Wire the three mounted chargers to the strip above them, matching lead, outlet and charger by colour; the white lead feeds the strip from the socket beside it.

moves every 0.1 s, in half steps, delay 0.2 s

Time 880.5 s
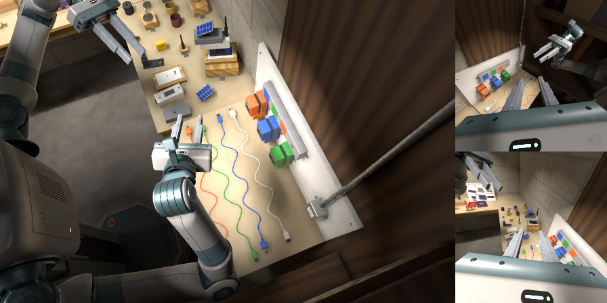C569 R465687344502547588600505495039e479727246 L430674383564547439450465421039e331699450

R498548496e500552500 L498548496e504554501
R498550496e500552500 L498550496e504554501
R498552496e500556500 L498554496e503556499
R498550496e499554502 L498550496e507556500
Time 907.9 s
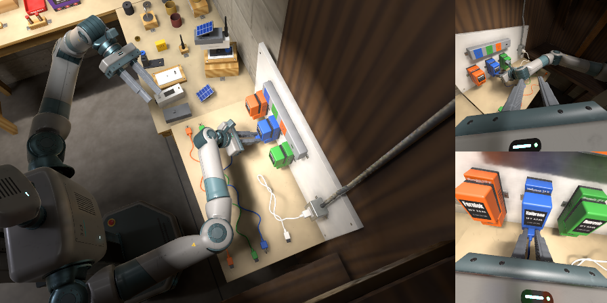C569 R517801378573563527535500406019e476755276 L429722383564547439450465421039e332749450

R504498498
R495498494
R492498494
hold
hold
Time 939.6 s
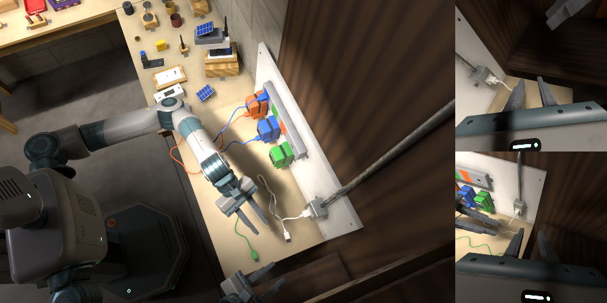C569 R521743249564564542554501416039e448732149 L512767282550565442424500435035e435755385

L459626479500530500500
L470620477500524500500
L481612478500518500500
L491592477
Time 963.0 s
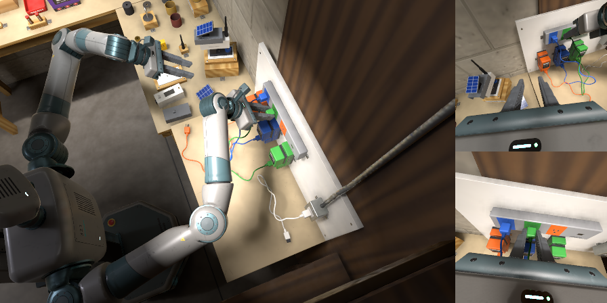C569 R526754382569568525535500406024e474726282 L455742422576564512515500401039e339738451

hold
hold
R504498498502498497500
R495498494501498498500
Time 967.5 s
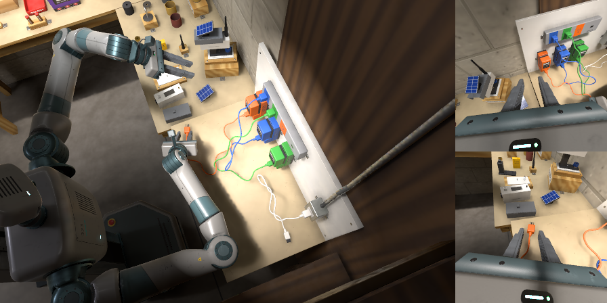C569 R440807388499570572600500501039e478767264 L455743422576564512515500401039e339738451

hold
R499506504
R498516513
R498528525497502501500
R499536533
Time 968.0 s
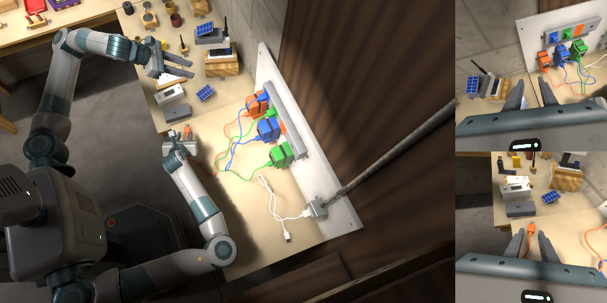C569 R440808388499570572600500501039e478768264 L455743422576564512515500401039e339738451

R499536533
R500534529
R499524519
R499514512
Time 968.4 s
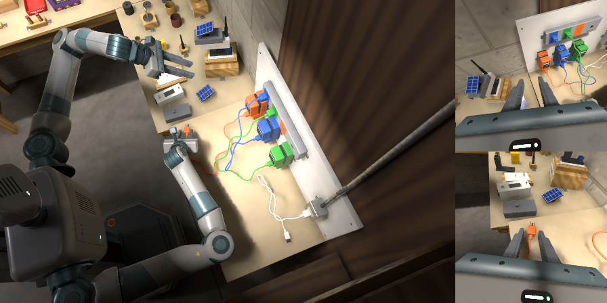C569 R440813393500571571600500500039e476770269 L455743422576564512515500401039e339738451

R499506504
hold
hold
hold
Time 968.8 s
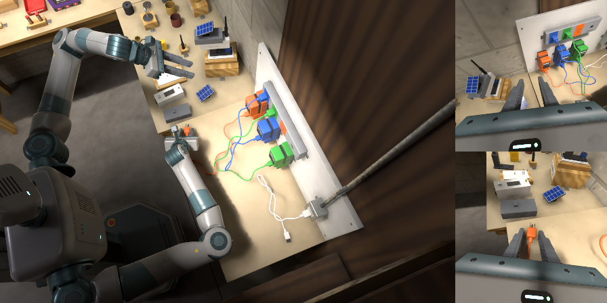C569 R440817396500571571600500500039e474773271 L455743422576564512515500401039e339738451

R498498499500500500461
Re502490504
hold
R498496496
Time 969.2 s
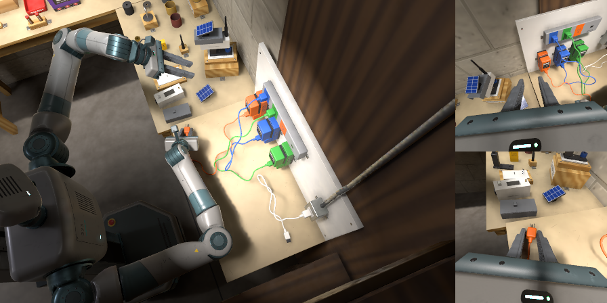C569 R440817397500571571600500500025e474773271 L455743422576564512515500401039e339738451

hold
hold
R499498497
hold
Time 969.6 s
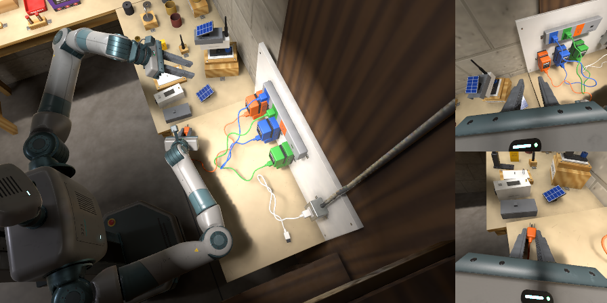C569 R440817396500571571600500500024e474771271 L455743422576564512515500401039e339738451

hold
R500480493500504500500
R503462488500510500500
R505436482500516500500
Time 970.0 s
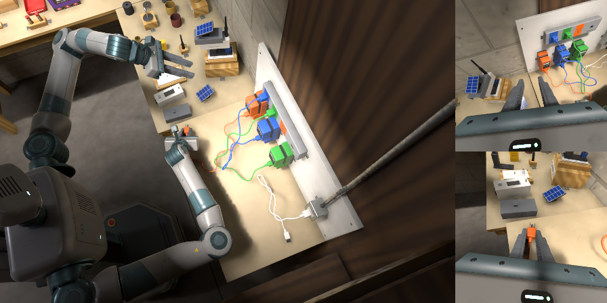C569 R440817396500571571600500500024e474771271 L455743422576564512515500401039e339738451

R509420477501522498500
R517398478501528498500
R528384480501532498500e510436517
R538372490500534500500e509424523
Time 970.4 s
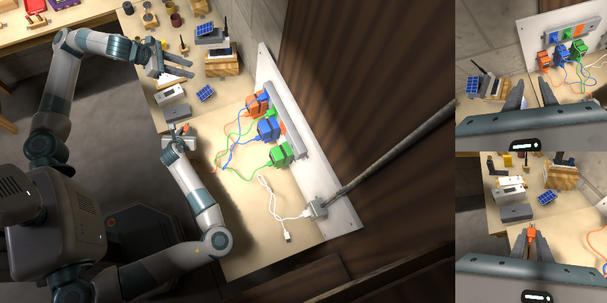C569 R442807394507571571600500490024e475768271 L456743422576564512515500401039e339738451

R546368497500534500500e505416528
R551368503500534500500e499414533
R556370507501534498500e496412534
R558370508501536498500e491406538
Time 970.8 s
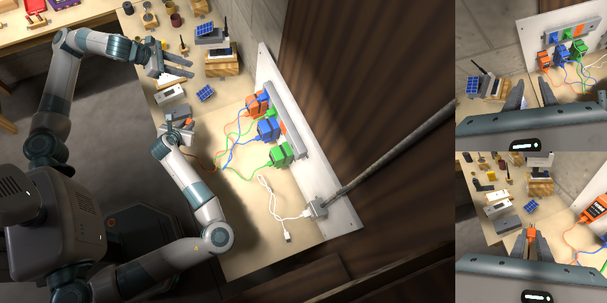C569 R448786392520571568596500471024e477757274 L456743422576564512515500401039e339738451

R559370506501536498500 Le500504500
R564372498501538498500
R573378485501540498500
R585398461501542498500
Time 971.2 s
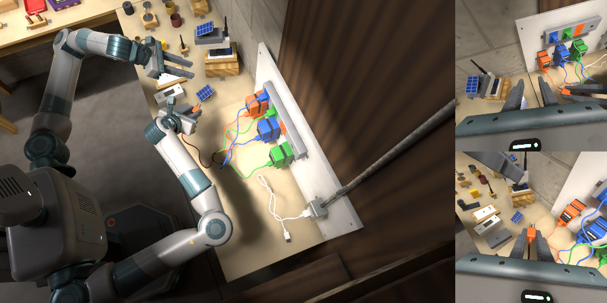C569 R460762394536570562587500450024e475737281 L456743422576564512515500401039e339738451

R595416439501544498500
R602444417501544498500
R603468403501542498500
R599488393501540498500
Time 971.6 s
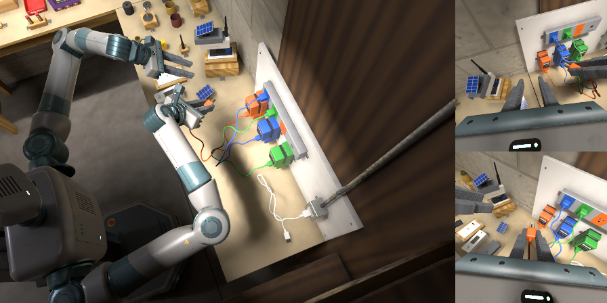C569 R475747386550570551571500430024e476726278 L455743422576564512515500401039e339738451

R598500392500538500500
R599512393500538500500
R603522403500538500500
R610534425500536500500
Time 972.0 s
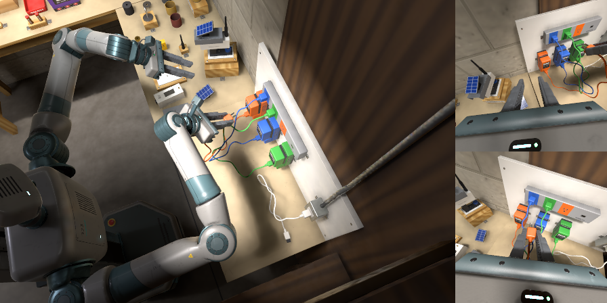C569 R492746368560569539554500416024e480726267 L456743422576564512515500401039e339738451

R613538451500532500500
R609532482500522500500
R596520505
R576508516
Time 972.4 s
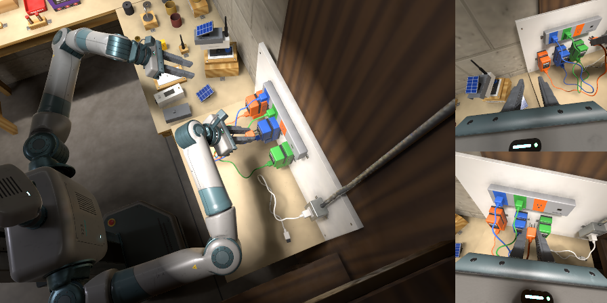C569 R509752359566570528538500408024e483728261 L456743422576564512515500401039e338738451

R558502518
R537498513
R522498507
R508498503501500498500
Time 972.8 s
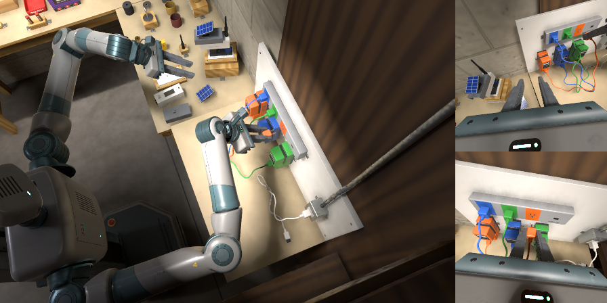C569 R522754361567570525535500406024e482730262 L455743422576564512515500401039e338738451

hold
hold
hold
hold
hold
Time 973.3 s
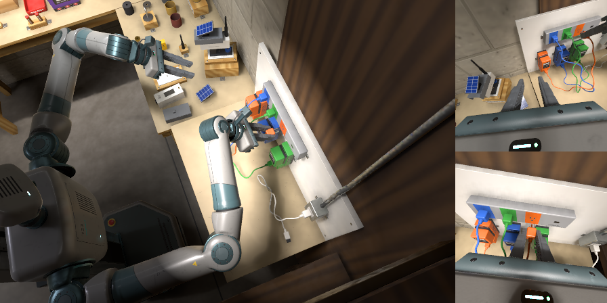C569 R524754362567569526535500406024e482730263 L455743422576564512515500401039e338738451

R503496499
R506494502
R511494502
R511496502
R512498503
R511498502
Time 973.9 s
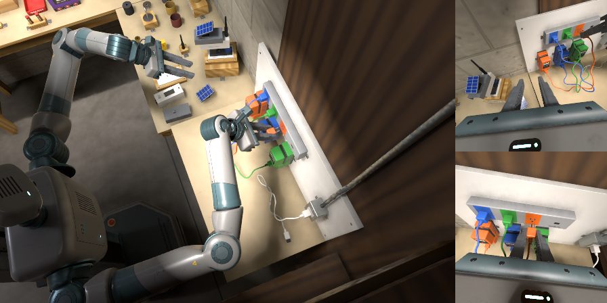C569 R525754363567570526535500406024e482730264 L455743422576564512515500401039e338738451

R511498502
R512496501
R513496502
R513496502
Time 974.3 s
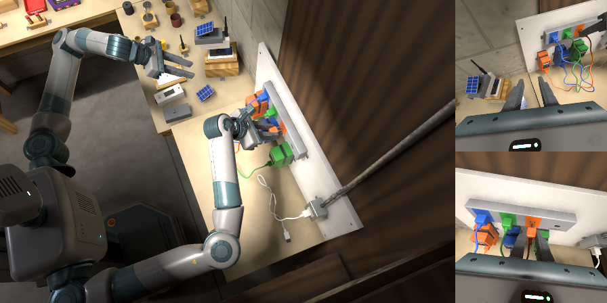C569 R527754364567570526535500406024e482730265 L456743422576564512515500401039e338738451

R512496503
R513496502
R515496503
R517496504
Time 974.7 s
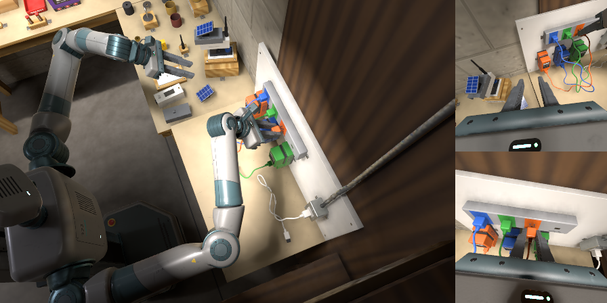C569 R530754365567570525535500406024e481729266 L455743422576564512515500401039e338738451

R518496505
R518496505
R523496506
R524496507
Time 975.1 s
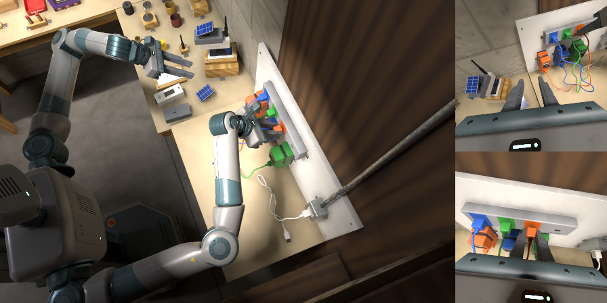C569 R531754365566571525535500406024e481729267 L455742422576564512515500401039e339738451

hold
hold
hold
R504496498
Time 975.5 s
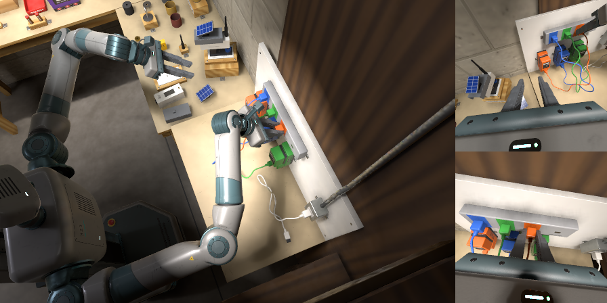C569 R532754366566571525535500406024e480729268 L455742422576564512515500401039e339738451

R493496495502500497500
R492496494
hold
hold
R493494495500500500500
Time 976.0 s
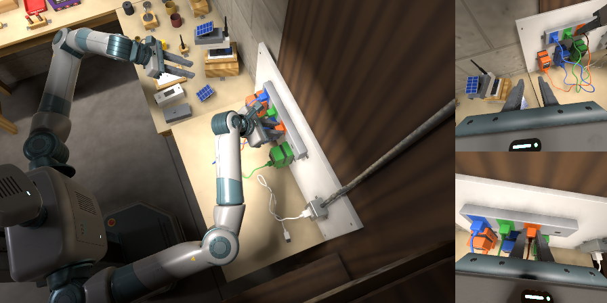C569 R532754366566571525535500406024e481729267 L456743422576564512515500401039e339738451

hold
hold
hold
R495494497500500500515 L498496496500500500496
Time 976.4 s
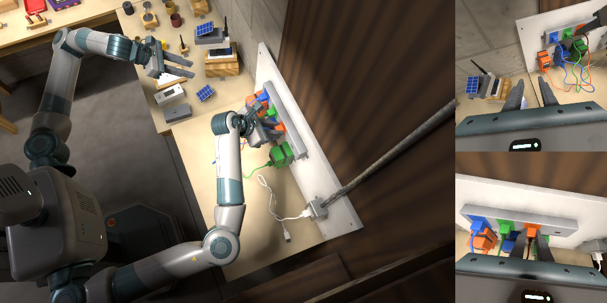C569 R532754366566570525535500406024e481729267 L456743422576564512515500401039e338738451

R497494498 L497496493
L504496481500504500500
R498498496 L513498467500506500500
R490494493 L526500445500512500500
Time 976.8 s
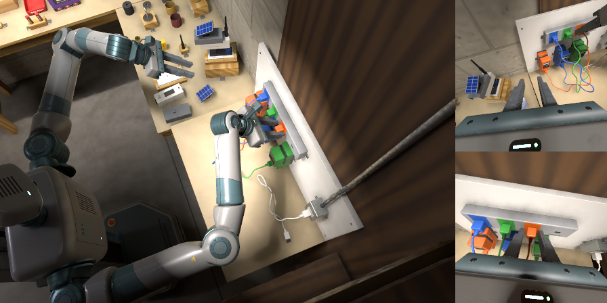C569 R532753366567570525535500406039e481729267 L455743421576564511515500401035e339738451

R481486489 L535500424501514498500
R466472482 L543498398501520498500
R454460471 L550498381501522498500e593500491
R451456447500498500500 L554498372498526499500
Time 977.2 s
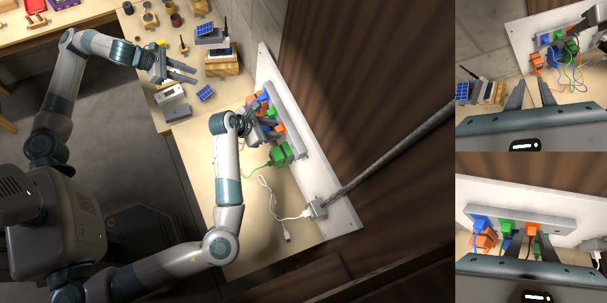C569 R530752365566570525535500406039e481729266 L460743413576564507509500400035e344738450

R458460420500496500500 L556498369498526499500
R471474393501496498500 L555498366498526499500
R486486379501494498500 L556498364500526500500
R494494370501494498500 L556498364501528498500
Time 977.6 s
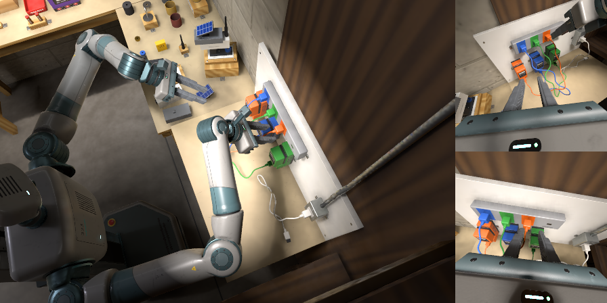C569 R522745354567570527537500407039e484725256 L470743389577564494492499400035e366738447

R498496368500494500500 L555498366499528497500e606500458
R498496368500494500500 L554498367499528497500
R496496367500494500500 L553498369498526499500
R496496367501492498500 L554498367498526499500
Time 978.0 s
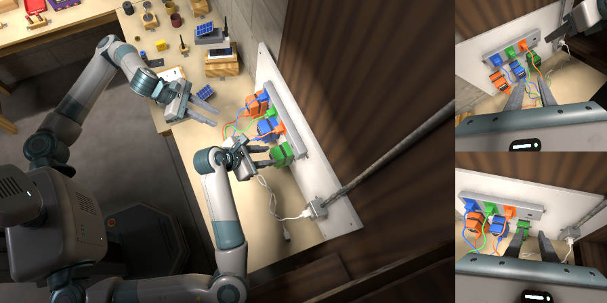C569 R522744335567569529540500408039e487727239 L479743369575563483478499402035e380739442

R499498366 L554500367498526499500
R499498366501494498500 L554498367499526497500
R498496368501494498500 L553498369499526497500e592500429
R497496370499492497500 L553498369499526497500
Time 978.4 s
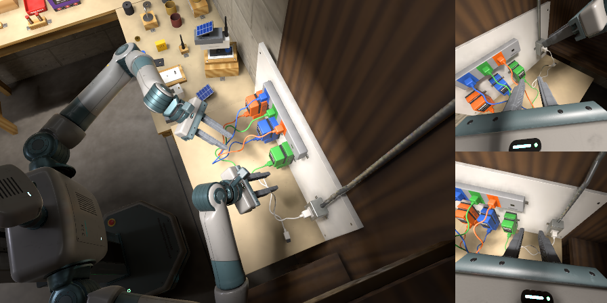C569 R521744313566567532544501410039e486731216 L489743347572563471464499407035e398738432

R497496370499492497500 L550498370499526497500
R496496371 L550498370498528499500
R498496372501494498500 L552500371498528499500
R498496372500494500500e428508368 L552500371498526499500
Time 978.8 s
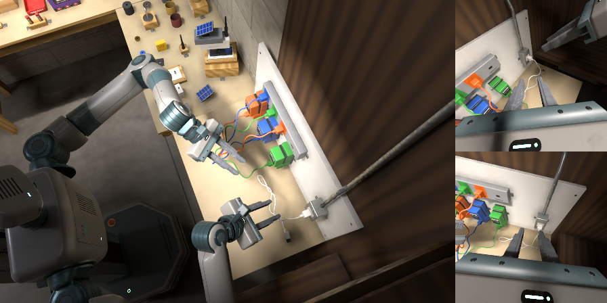C569 R521743288566566536548500412039e478735187 L499743322566563459448499415035e416738416

R498494372501492498500 L552504374498526496500
R497494377501494498500 L552518378498528496500
R494496385501494498500 L551538387498532496500
R496496403501494498500 L546568408499534497500
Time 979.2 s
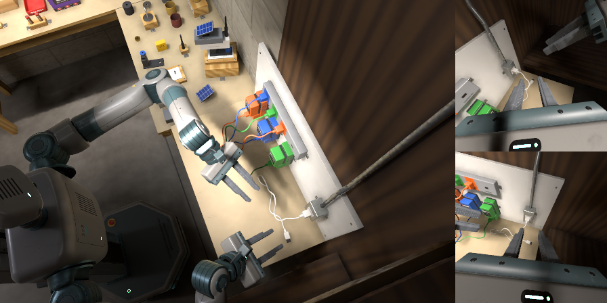C569 R521743266565565539551500414039e464736165 L509745300559562448435499424035e428739400

R496496420 L542592432499534497500
R498496443 L533614462498532496500
R497496462500498500500 L526626484497530498500
L520632499497528498500
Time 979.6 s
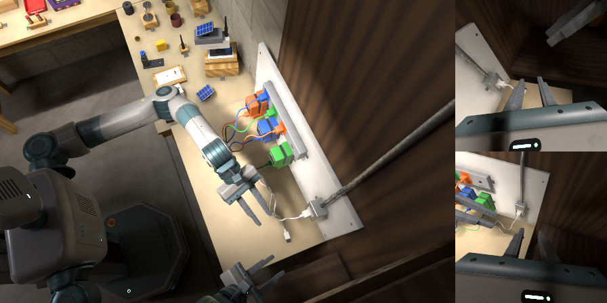C569 R521743251565564541554500416039e452737152 L517758286548562438421500439035e434749390

L515632506498526499500
L514632505499522497500
L514630500499520497500
L512624493501516498500
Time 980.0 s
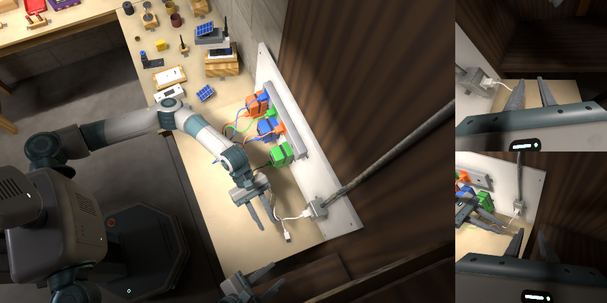C569 R521743249564564542554500416039e450737150 L520778286539560430413499451035e433760388

L511612488500512500500
L508594484
L506574485
L502550487
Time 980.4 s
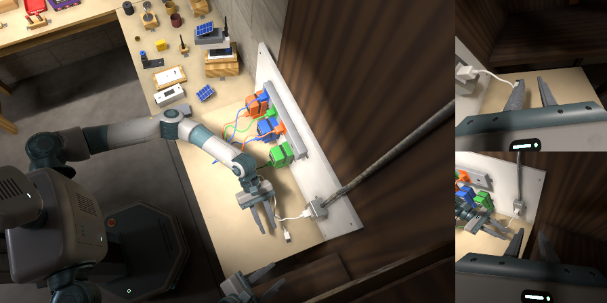C569 R521743248564564542554501416039e450737150 L523801284532560427409500460035e431774381

L501530491
L499514497
L498504499
hold
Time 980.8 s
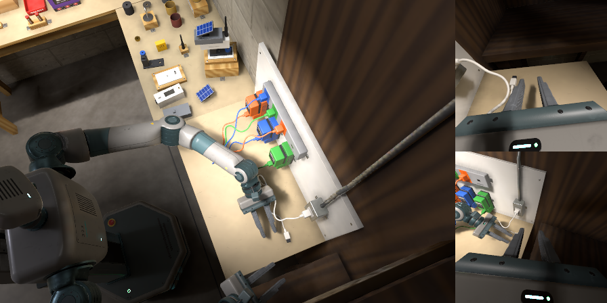C569 R521743248564564542554500416039e450737150 L523808282532560427409500460035e431778379

hold
hold
hold
L496496502
R495498504 L497496505
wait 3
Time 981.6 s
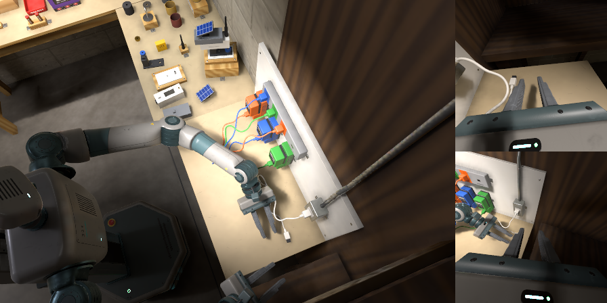C569 R521743249564564542554501416039e450737150 L523809282532560427409500459035e431778379

hold
L511498502500500500503
L527498504
L549498507
L564502510
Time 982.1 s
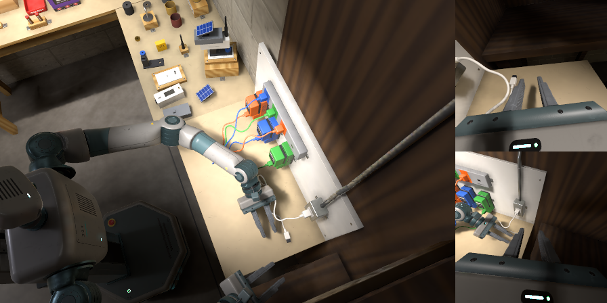C569 R521743249564564542554501416039e450737150 L524809283532560427409500459036e431778378

L570510507
L568518503
R496496502 L549530495
L530538489
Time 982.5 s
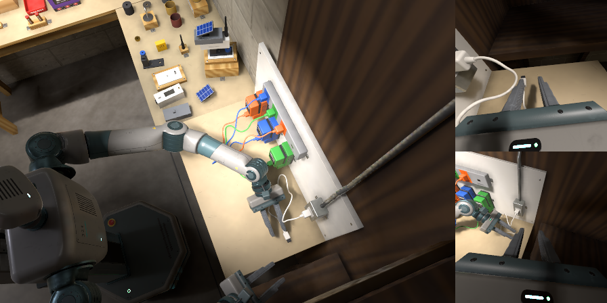C569 R521743249564564542554500416039e450737150 L534809284532560427408499460038e435774370

L512534489
L503524492
hold
hold
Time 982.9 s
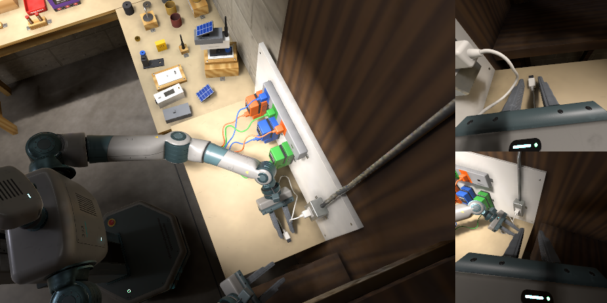C569 R521743249564564542554501416039e450737150 L541816282532560427408499460038e438773358

hold
hold
L496498502501500498462
hold
hold
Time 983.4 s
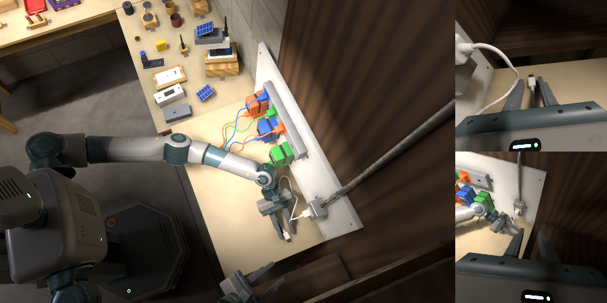C569 R521743249564564542554501416039e450737150 L541817282532560427409500459038e438773357

hold
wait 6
L495482504
L494464505
L489440505498498499500
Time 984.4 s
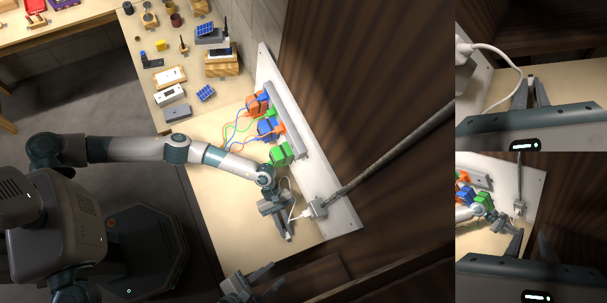C569 R521743249564564542554501416039e450737150 L541817282532560427409500460019e438773358

L481426504498496499500
L462428498500490500500
L445438496500482500500
L427448489500476500500
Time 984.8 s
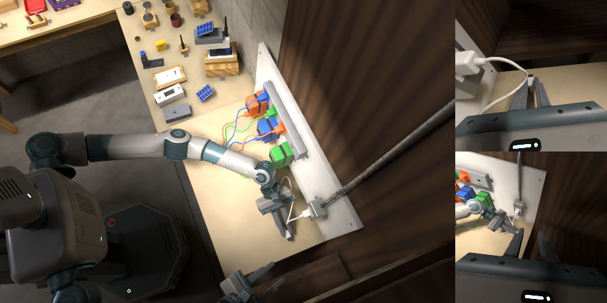C569 R521743249564564542554501416039e450737150 L540808283534560428409500458019e437771366

L414448485497470501500e470512579
L410438482497466501500e474508562
L422420483497462501500e486498539
L445400489500458500500e503472517
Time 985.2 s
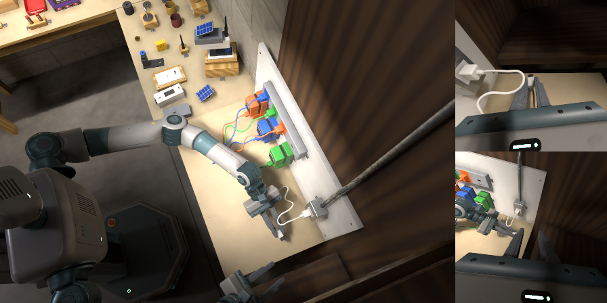C569 R521743249564564542554501416039e450737150 L530800281543561433415501447019e434771378

L472380495500458500500
L493372500500458500500
L504366505499458502500
L507366507500458500500
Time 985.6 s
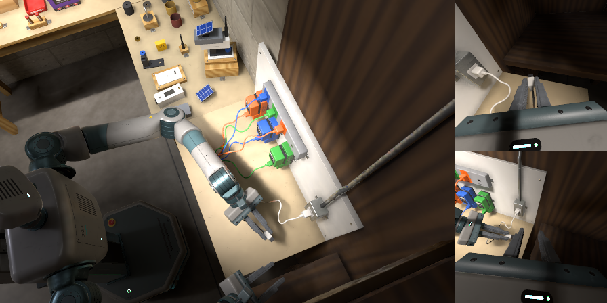C569 R521743249564564542554501416039e450737150 L520785279557560444430501428019e433768383

L505370518500458500500
L501378530500456500500
L495396550500454500500
L490414568501454498500
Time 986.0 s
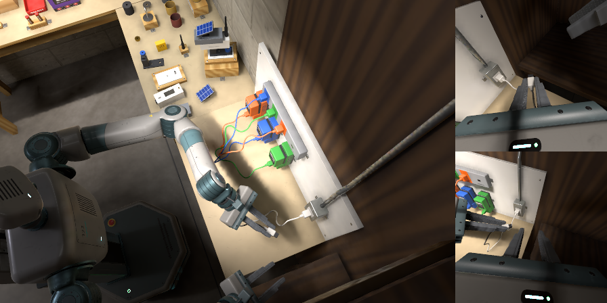C569 R521743249564564542554501416039e450737150 L521763280569560460449500414019e438755377

L484436588501454498500
L479454605501454498500
L475472621500454500500
L471486631500454500500
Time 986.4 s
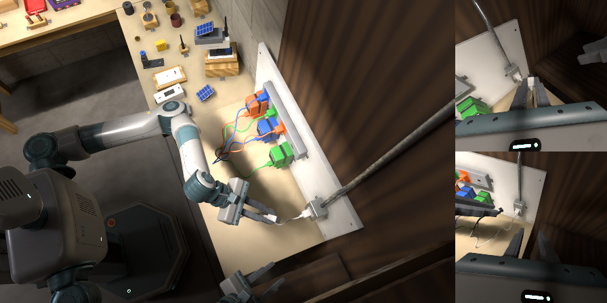C569 R521743249564564542554501416039e451737150 L520748290577560479474500403019e440743376

L470498637500456500500e476476564
L473506639500456500500e469450571
L480514639502456501500e465438573
L495522632501456503500e470446555
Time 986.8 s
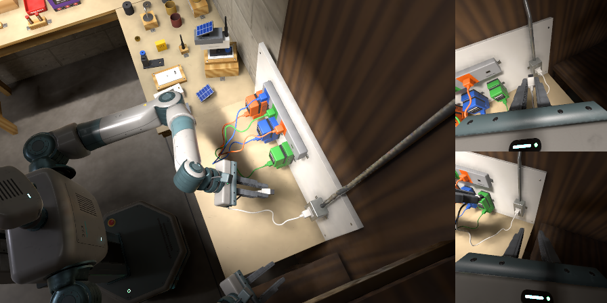C569 R521743249564564542554501416039e450737150 L516744311580559500500500400019e437740384

L524532618501460503500e482480534
L550536600499466502500e494504513
L569530576500476500500
L572520554
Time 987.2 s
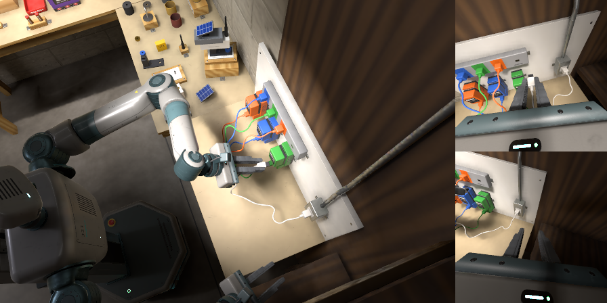C569 R521743249564564542554500416039e450737150 L515748333578560520525500403019e431731395

L564508534
L550500522
R496496502 L533498513
L517498507
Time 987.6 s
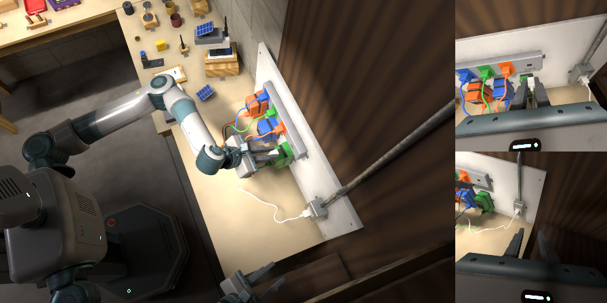C569 R521743249564564542554501416039e450736150 L529753344574560529536500407019e432733393

hold
L501498503
hold
hold
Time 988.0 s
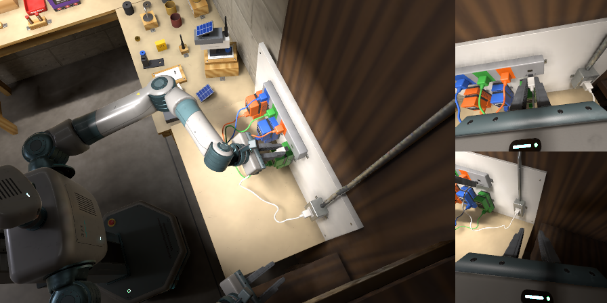C569 R521743249564564542554500416039e450736150 L532753346575560528535500406019e433733393

hold
hold
L499496502
L502496504
L507496505
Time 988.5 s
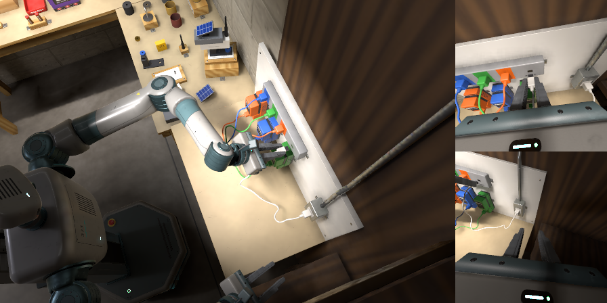C569 R521743249564564542554501416039e450736150 L532753346575560528535500406019e433733393

L508496506
L509496504
L508496506
L510498507
